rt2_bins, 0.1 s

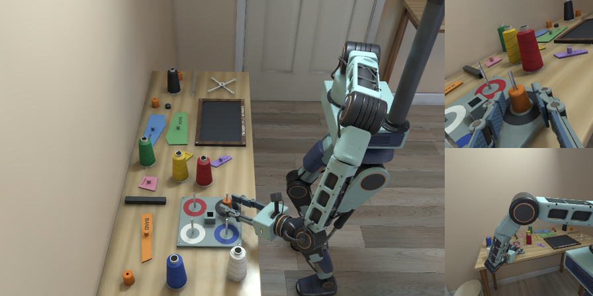R 420 320 42, 73 -62 -28, -65 -76 -1, 44. Base. Camera 446 1174 1057, 1 -74 -67, -100 -1 1

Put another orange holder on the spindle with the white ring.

0 123 131 141 128 128 128 173 128 128 128
